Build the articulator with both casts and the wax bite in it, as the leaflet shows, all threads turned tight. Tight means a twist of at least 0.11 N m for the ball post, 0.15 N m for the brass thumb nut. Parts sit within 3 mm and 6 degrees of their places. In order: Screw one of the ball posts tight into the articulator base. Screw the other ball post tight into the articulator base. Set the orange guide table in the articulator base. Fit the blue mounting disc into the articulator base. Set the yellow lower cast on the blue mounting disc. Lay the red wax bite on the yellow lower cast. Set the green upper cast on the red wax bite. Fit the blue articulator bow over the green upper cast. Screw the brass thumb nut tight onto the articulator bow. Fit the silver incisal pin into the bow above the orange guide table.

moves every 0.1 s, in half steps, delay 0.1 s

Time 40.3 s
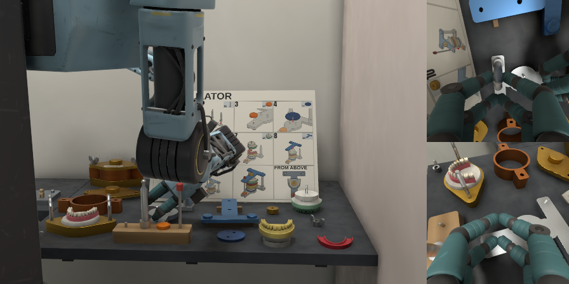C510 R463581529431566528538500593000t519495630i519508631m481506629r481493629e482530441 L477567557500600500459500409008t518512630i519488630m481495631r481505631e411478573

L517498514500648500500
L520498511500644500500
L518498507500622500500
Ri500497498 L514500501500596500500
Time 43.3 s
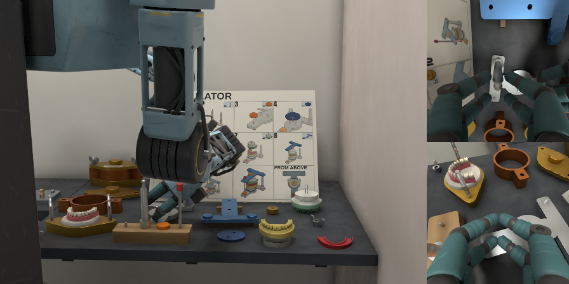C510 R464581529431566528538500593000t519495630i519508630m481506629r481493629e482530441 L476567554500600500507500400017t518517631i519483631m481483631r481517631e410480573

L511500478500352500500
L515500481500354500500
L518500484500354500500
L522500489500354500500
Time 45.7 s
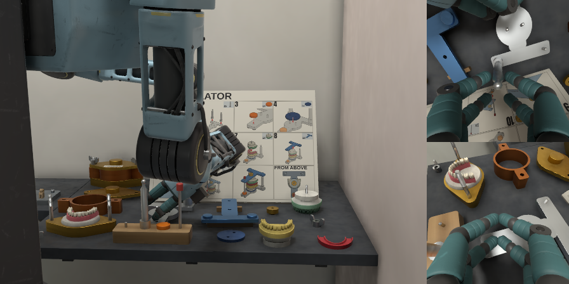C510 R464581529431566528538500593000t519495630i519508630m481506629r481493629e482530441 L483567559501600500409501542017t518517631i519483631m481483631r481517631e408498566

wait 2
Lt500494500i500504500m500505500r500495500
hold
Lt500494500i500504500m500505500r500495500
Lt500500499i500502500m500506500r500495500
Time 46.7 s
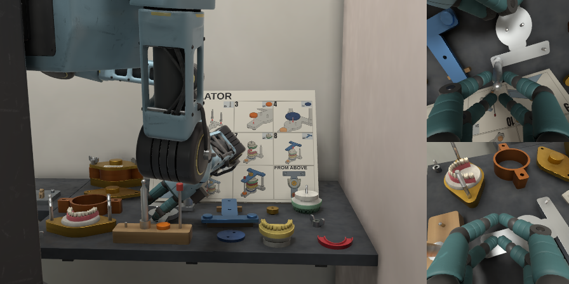C510 R464581529431566528538500593000t519495630i519508630m481506629r481493630e482530441 L483567559501600500409501543013t518514631i519485631m481493631r481508631e408499565

Lt500493497i500511496m500509495r500492495
Lt500488495i500519492m500516491r500484491
Lt500485493i500523489m500520488r500479488
Ri500496499
L501498498500514500500i500521490
L504498495500538500500e509488505
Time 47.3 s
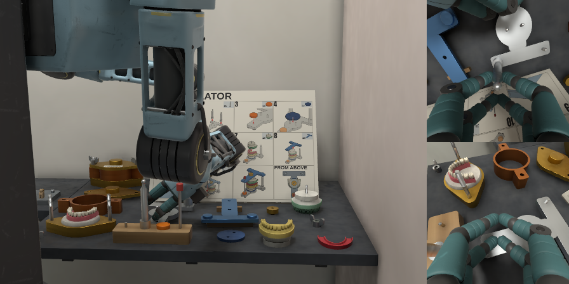C510 R464581529431566528538500593000t519495630i519508630m481506629r481493630e482530441 L483567559501600500410501543008t518512630i519487630m481495630r481506630e408499565

L509498492500572500500
L513498487500604500500
L512498482500628500500
L511498478500642500500
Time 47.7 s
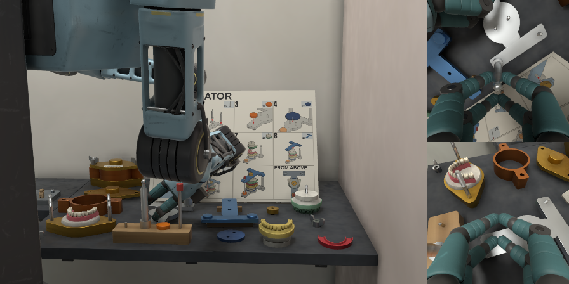C510 R464581529431566528538500593000t519495630i519508631m481506629r481493630e482530441 L485567558501600500435501576008t518511630i519487630m481495630r481506630e410497566

L506498477500646500500
L502498476500648500500
L495498475500646500500
L492498475500648500500
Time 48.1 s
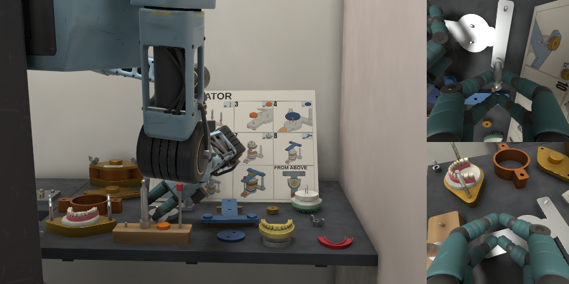C510 R464581529431566528538500593000t519495630i519508631m481506629r481493630e482530441 L486567554500600499511501599008t518512630i519487630m481495630r481506630e412494567

L487498479500648500500
L482498480500648500500
L479498485500646500500e500474513
Rt500501499 L478500489502646501500
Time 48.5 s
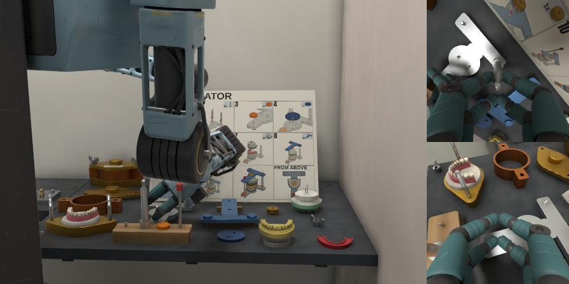C510 R464581529431566528538500593000t519495630i519508631m481506629r481493630e482530441 L484567551500600499581500558008t518512630i519488630m481495630r481506630e413491568

L475500495502646501500
L474498500500646500500
Rm500499499 L475498505500648500500
L477498509500648500500
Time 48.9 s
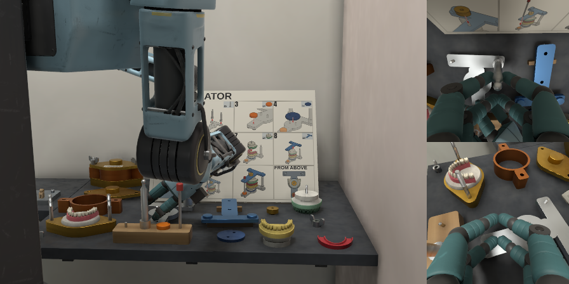C510 R464581529431566528538500593000t519494630i519508630m481506629r481493630e482530441 L480568550500600500598500479008t518512630i519488630m481495630r481506630e412487570

L481498513500648500500
Rm500498500 L483498517500646500500
L489500520500646500500
Rr500501500 L492498522500646500500
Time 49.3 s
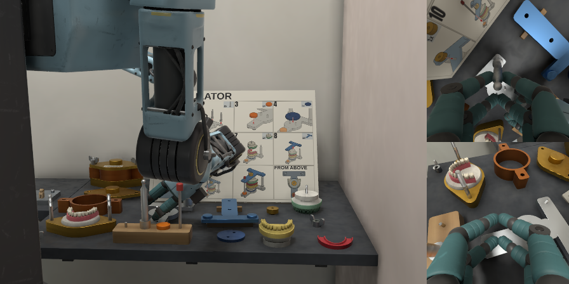C510 R463581529431566528538500593000t519494630i519508630m481507629r481494629e482530441 L477568552500600500550500413008t518512630i519488630m481495630r481506630e410483572

L497498523500648500500e505474507
L502498523500648500500
L508498522500648500500
Rt500502500 L512498520500648500500
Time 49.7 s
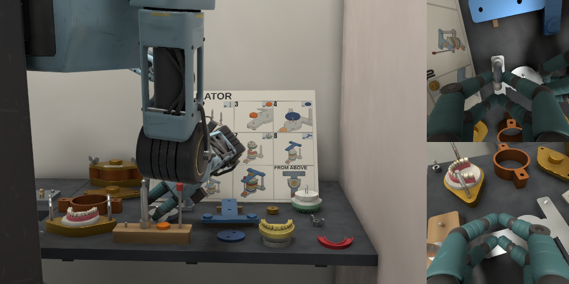C510 R463581529431566528538500593000t519494630i519508630m481506629r481493629e482530441 L477568556500600500469500405008t518512630i519487630m481495630r481506630e410479573

L516498516500648500500
L518500512500648500500
L519498508500634500500
L517498504500610500500
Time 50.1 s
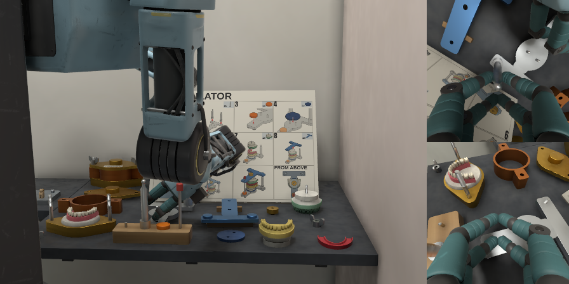C510 R463581529431566528538500593000t519495631i519508630m481506629r481493629e482530441 L479568559500600500409500460008t518512630i519487630m481495630r481506630e413477573

L512498502500576500500
L506498499500542500500
hold
hold
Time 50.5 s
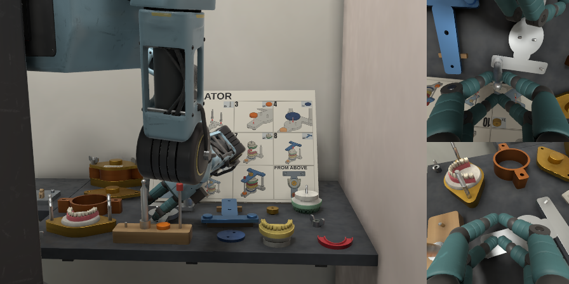C510 R464581529431566528538500593000t519495631i519508631m481506629r481493629e482530441 L481568559500600500400500501008t518512630i519487630m481495630r481506630e415477573

L500498500500502500500
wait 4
L500498497
Rt500503499 Lt500493497i500511495m500510495r500490495
Lt501500500i500501500m500501500r500501500
Lt500502500i500498500m500498500r500502500
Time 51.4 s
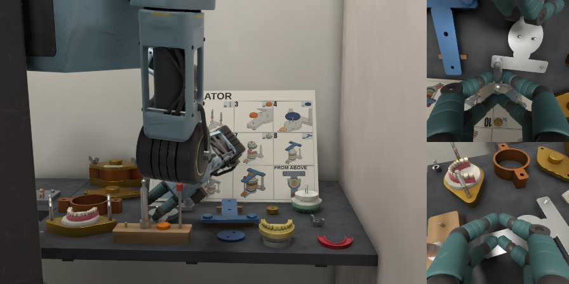C510 R464581529431566528538500593000t519495631i519508631m481506629r481493629e482530441 L481568559500600500400500502009t518512630i519487631m481495630r481506630e415477573

Rt500502499 Lt500504500i500496500m500496500r500504500
hold
L500500500m500497500
Li500499500m500493500r500506500
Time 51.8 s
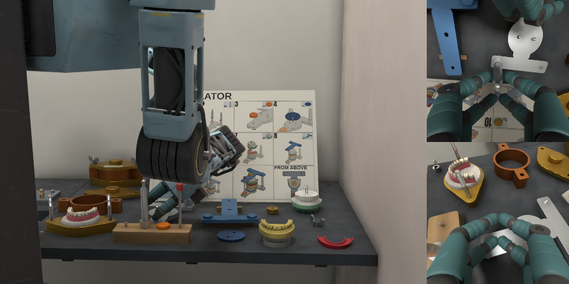C510 R464581529431566528538500593000t519495631i519508631m481506629r481493629e482530441 L481567559500600500400500502016t519516630i519484631m481491630r481510630e415477573

Lm500493501r500506501
L498500499500486500500r500506501
L494500498500464500500t500501501m500496501
L488500495500430500500
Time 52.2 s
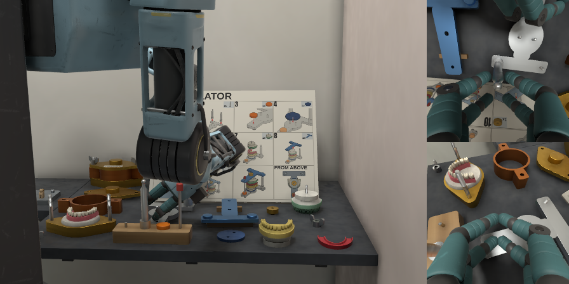C510 R464581529431566528538500593000t519495631i519508631m481506629r481493629e482530441 L481568559500600500400500499017t519516630i519483631m481485631r481515631e415477573

L482500493500396500500e485502503
L479500491500370500500m500499500e482504503
L480498486500358500500e482504503
L484498484500354500500
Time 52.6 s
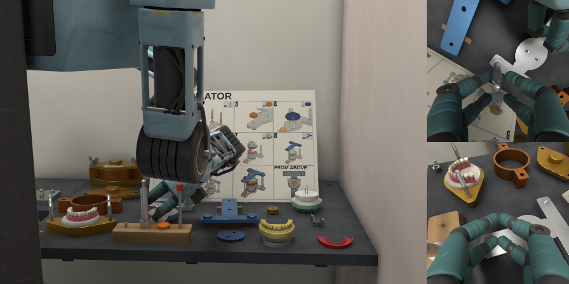C510 R464581529431566528538500593000t519495631i519508631m481506629r481493629e482530441 L478568558500600500417500444018t519517631i519483631m481483631r481516631e413477573

L488498480500354500500
L493500476500352500500
L496500476500352500500
L502500476500352500500
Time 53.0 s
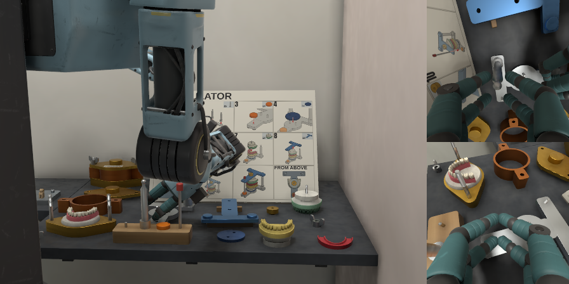C510 R464581529431567528538500593000t519495631i519508631m481506629r481493629e482530441 L476567555500600500486500401018t519517631i519483631m481483631r481516631e410479573

L506500477500352500500
L511500478500354500500
L515500481500354500500
Rt500501499 L518500484500354500500e510520490
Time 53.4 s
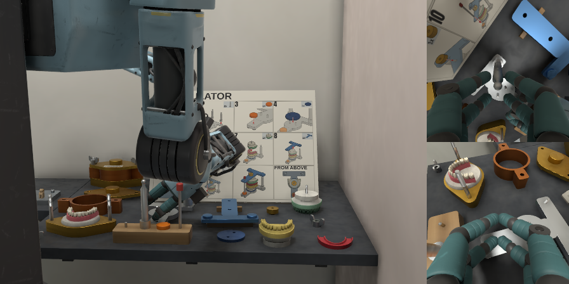C510 R464581529431567528538500593000t519495631i519508631m481506629r481493629e482530441 L477567552500600500564500423018t519517631i519483631m481483631r481516631e410483572

Ri500497498 L520500488500352500500e513518490
L524500493500352500500
L523500498500352500500
Ri500497499 L523500503500352500500
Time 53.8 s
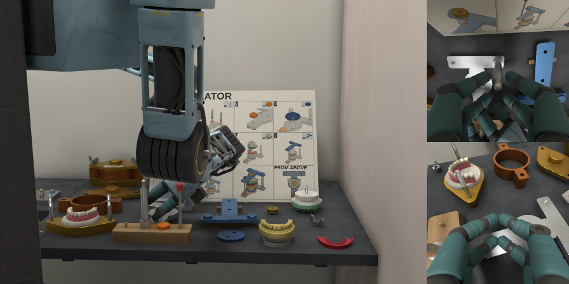C510 R464581529431566528538500593000t519494630i519508630m481506629r481493629e482530441 L481567550500600500600500496018t519517631i519483631m481483631r481516631e412486571

L522500508501352498500
L518500512500352500500
L516500516500354500500
L512500517500354500500
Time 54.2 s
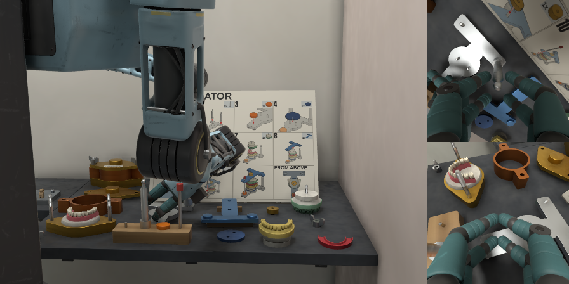C510 R464581529431566528538500593000t519494630i519508630m481506629r481493629e482530441 L484567551500600500570500572018t519517631i519483631m481483631r481516631e413490569

L506500521502354501500
Rr500502500 L502500523500352500500
Rt500502500 L498500524500352500500
L493500521500352500500e487514497
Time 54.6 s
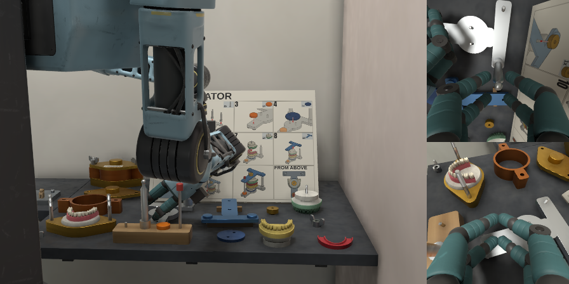C510 R464581529431566528538500593000t519494630i519508630m481506629r481493629e482530441 L486567555500600500494500600018t519517631i519483631m481483631r481516631e413494567

L489500520502352501500
Rt500502499 L487500515502366501500
L487500513500390500500
Rt500502499 L489500507500424500500
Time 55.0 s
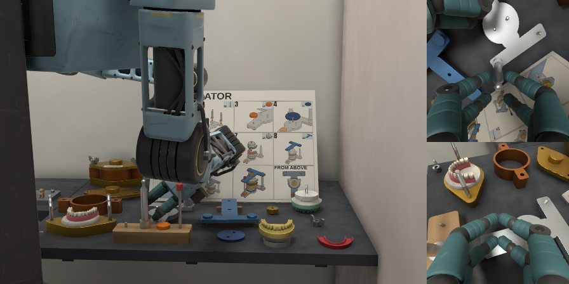C510 R464581529431566528538500593000t519495631i519508630m481507629r481493629e482530441 L484567558500600500423500564018t519517631i519483631m481483631r481516631e410496566

L495500503500458500500
hold
hold
hold
